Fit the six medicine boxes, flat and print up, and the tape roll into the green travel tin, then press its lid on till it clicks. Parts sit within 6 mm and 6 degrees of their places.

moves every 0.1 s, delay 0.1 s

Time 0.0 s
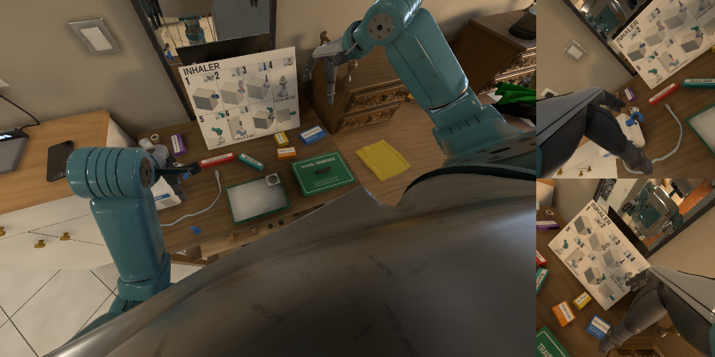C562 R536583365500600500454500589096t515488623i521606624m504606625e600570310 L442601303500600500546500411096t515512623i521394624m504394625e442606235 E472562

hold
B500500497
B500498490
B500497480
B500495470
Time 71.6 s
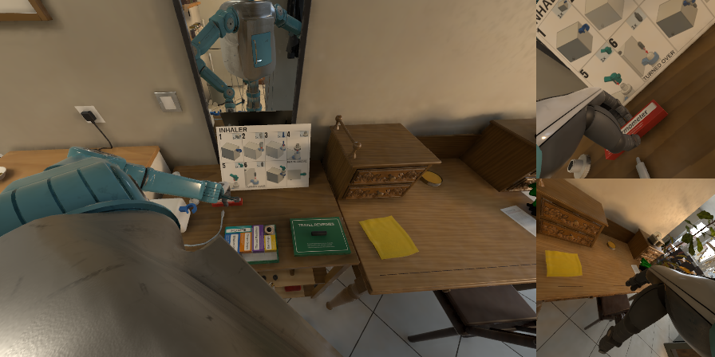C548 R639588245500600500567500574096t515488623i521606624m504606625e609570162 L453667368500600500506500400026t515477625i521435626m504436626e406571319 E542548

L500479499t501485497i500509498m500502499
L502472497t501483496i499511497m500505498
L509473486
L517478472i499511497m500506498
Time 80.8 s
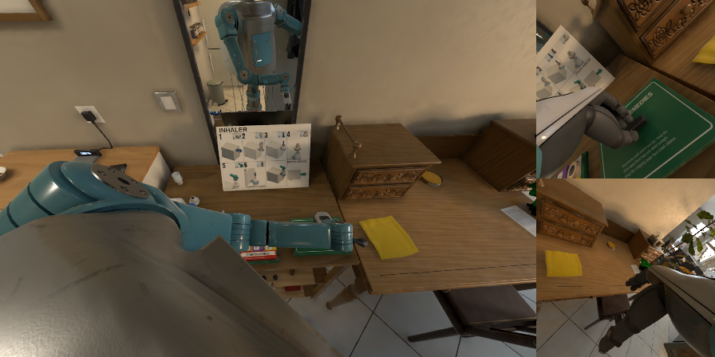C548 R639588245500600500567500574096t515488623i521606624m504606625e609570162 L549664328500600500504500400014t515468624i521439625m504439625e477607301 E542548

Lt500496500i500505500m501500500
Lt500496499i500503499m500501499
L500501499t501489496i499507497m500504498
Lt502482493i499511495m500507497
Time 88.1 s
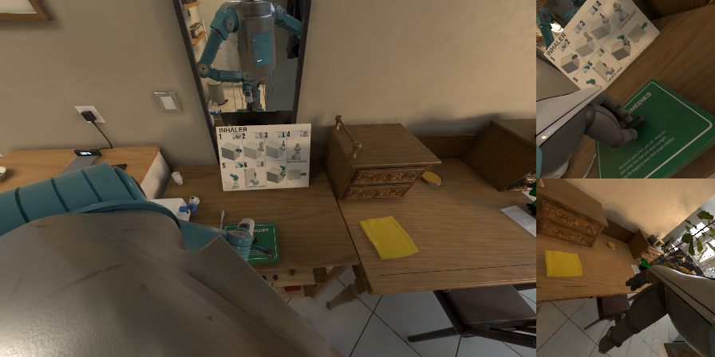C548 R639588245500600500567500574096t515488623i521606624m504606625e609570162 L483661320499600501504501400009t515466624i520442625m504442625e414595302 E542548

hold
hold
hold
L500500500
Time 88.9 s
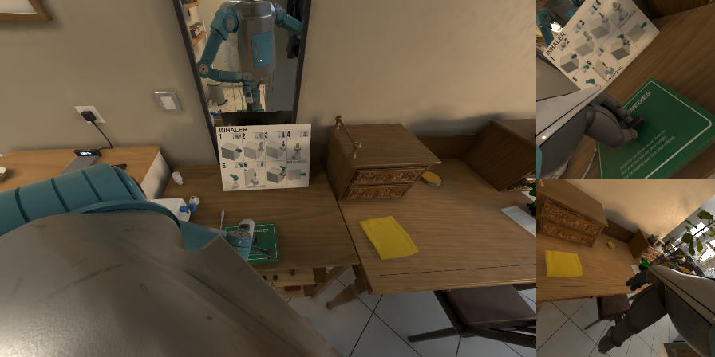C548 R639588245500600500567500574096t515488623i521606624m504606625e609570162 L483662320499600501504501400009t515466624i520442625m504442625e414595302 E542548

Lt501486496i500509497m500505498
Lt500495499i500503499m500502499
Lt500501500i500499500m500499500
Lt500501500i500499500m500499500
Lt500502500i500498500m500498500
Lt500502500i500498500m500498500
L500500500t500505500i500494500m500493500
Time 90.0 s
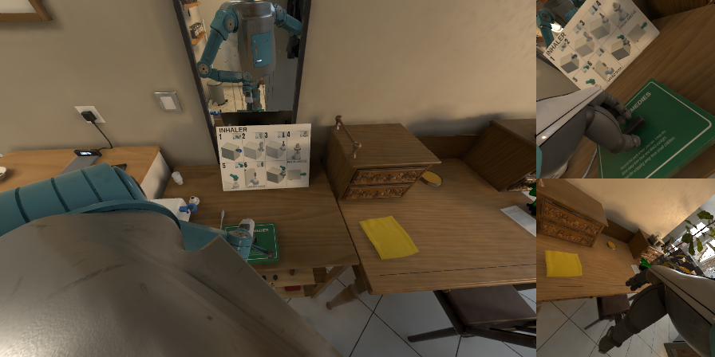C548 R639588245500600500567500574096t515488623i521606624m504606625e609570162 L483662320499600501504501400038t515480625i521427625m504427626e414595302 E542548

hold
Lt500501500
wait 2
L500499500
L500496500
L500491500
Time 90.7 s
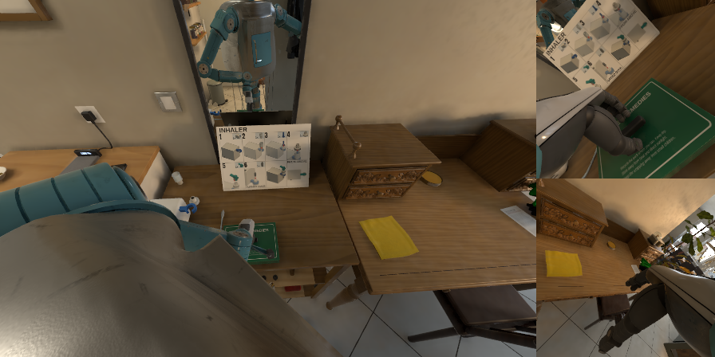C548 R639588245500600500567500574096t515488623i521606624m504606625e609570162 L483662320499600501504501400045t515483625i521423625m504423626e414595302 E542548

L500485500499500499500
L501475500
L504466499
L514461496e511504507
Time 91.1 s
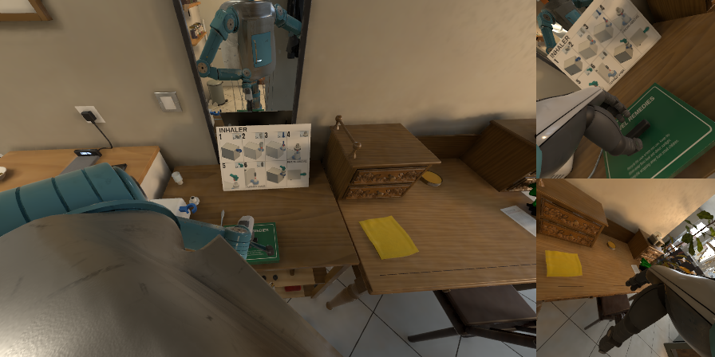C548 R639588245500600500567500574096t515488623i521606624m504606625e609570162 L483655320500600500504500400045t515483625i521423625m504423626e413593304 E542548

L524461493e524515505
L529467492e532522502
L528475492e534523497
L522483494e527524483
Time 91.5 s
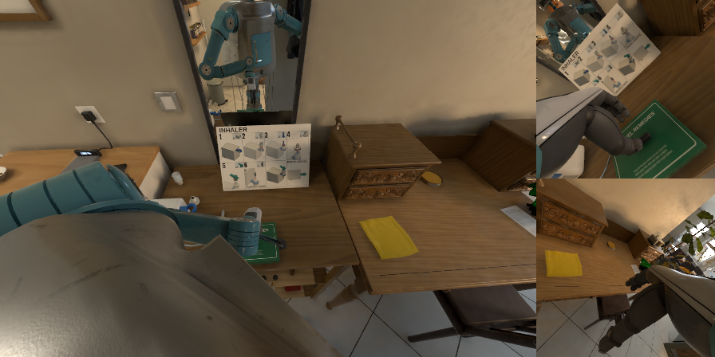C548 R639588245500600500567500574096t515488623i521606624m504606625e609570162 L491640317500600500504500400045t515483625i521423625m504423626e421598306 E542548

L514489496e518523471
L505495498e508515476
hold
hold
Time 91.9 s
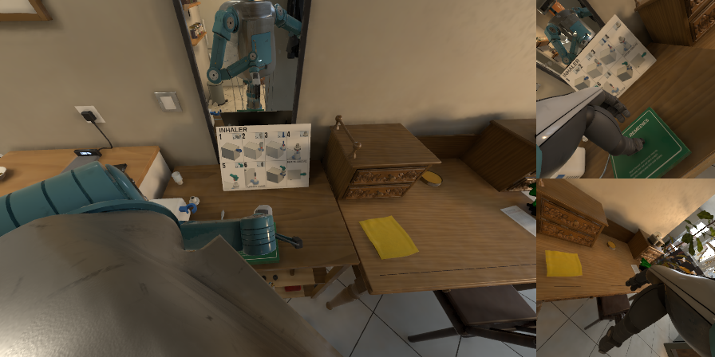C548 R639588245500600500567500574096t515488623i521606624m504606625e609570163 L498634315500600500504500400045t515483625i521423625m504423626e429606297 E542548

hold
hold
hold
hold
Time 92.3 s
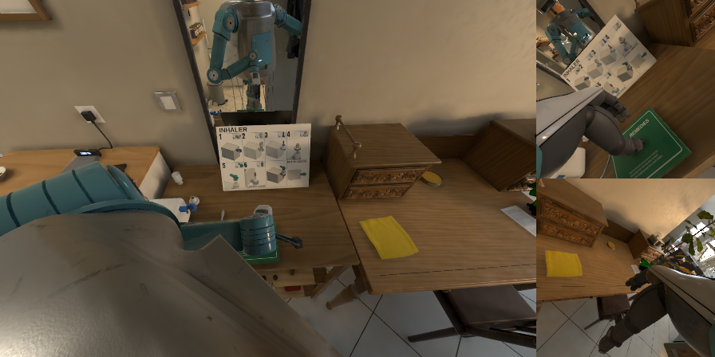C548 R639588245500600500567500574096t515488623i521606624m504606625e609570162 L498634315500600500504500400045t515483625i521423625m504423626e429607297 E542548

hold
hold
hold
hold
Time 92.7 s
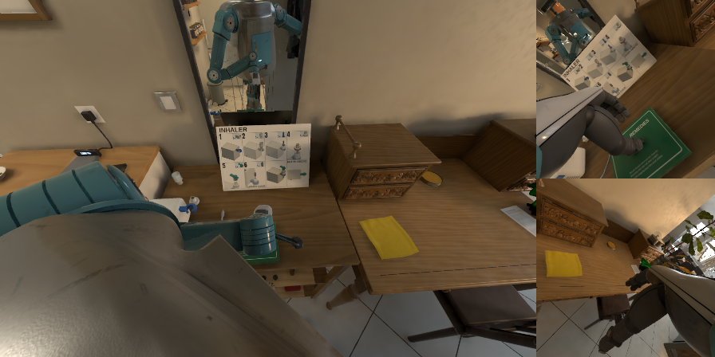C548 R639588245500600500567500574096t515488623i521606624m504606625e609570162 L498634315500600500504500400045t515483625i521423625m504423626e429607297 E542548

hold
hold
hold
hold
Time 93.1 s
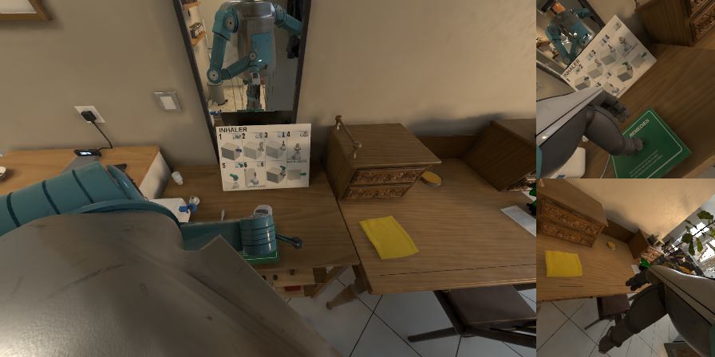C548 R639588245500600500567500574096t515488623i521606624m504606625e609570162 L498634315500600500504500400045t515483625i521423625m504423626e429607297 E542548

done
